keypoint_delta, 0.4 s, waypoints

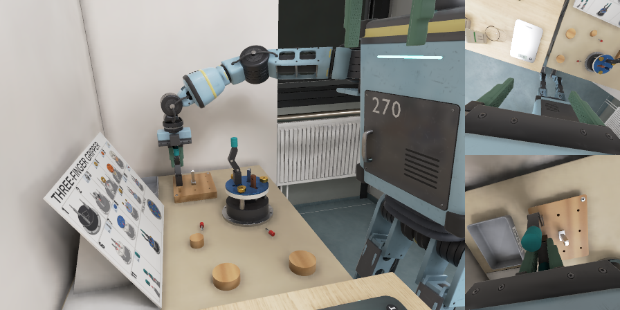R -209 372 996, 0 100 1, 98 0 20, 19. L 205 -7 449, 0 100 0, -29 0 96, 110. Base. Camera 473, -1 33 94, 100 4 0

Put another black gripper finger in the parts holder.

R500502500488500498512500503 L499500500
